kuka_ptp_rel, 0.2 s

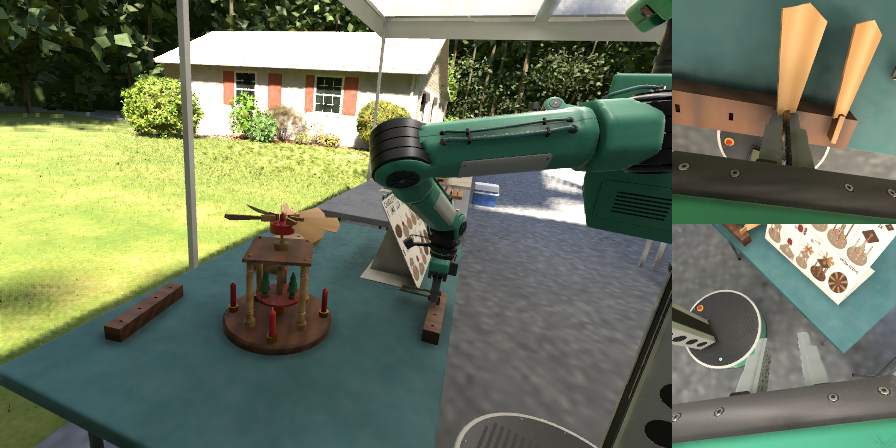R joints 107 109 -91 117 126 -87 -60, 362 -486 426, 20 59 -78, 95 -32 1, 28. L joints 80 33 -124 118 61 -61 109, 404 138 57, 0 0 -100, 26 -96 0, 5. Torso joints 704. Base. Camera 135 1022 515, 55 -78 -30, -80 -59 8

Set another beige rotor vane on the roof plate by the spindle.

R: PTP_REL {A1 -0.10, A2 0.11, A3 -0.26, A4 0.10, A5 -0.13, A6 0.27, A7 -0.21}
L: PTP_REL {A1 1.64, A2 0.36, A3 0.54, A4 1.59, A5 1.21, A6 -1.42, A7 0.19}
L: GRIP(0.0)
SET_torso({t1 2.4})
